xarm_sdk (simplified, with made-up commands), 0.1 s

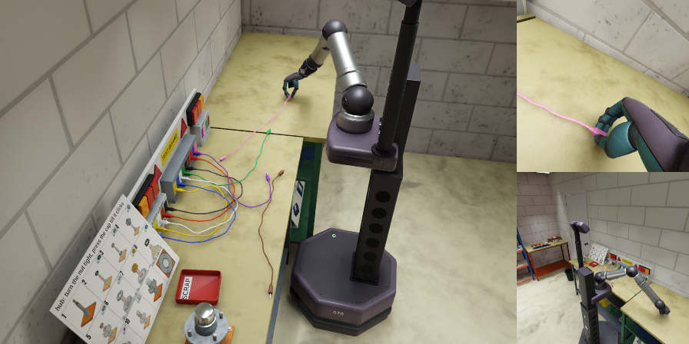R 409 -512 889, 2 10 -99, 97 -25 0, 6, tips 15 36 124, 23 57 125, 6 58 125, -10 43 56, -22 41 51. Base. Camera 54 1603 2070, 19 -76 -62, -97 -24 0
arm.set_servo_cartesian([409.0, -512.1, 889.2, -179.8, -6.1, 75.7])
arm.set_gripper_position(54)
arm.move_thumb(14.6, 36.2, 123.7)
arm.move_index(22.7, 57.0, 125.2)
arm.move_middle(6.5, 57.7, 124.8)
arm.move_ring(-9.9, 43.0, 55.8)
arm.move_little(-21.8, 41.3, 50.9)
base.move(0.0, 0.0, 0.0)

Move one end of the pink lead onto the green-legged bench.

arm.set_servo_cartesian([400.9, -528.0, 876.1, -179.8, -5.9, 75.7])
arm.set_gripper_position(0)
arm.move_thumb(22.5, 78.1, 97.8)
arm.move_index(19.3, 35.5, 114.5)
arm.move_middle(4.7, 36.7, 112.8)
arm.move_ring(-10.0, 43.2, 55.7)
arm.move_little(-21.7, 42.0, 51.0)
base.move(0.0, -0.1, 0.0)
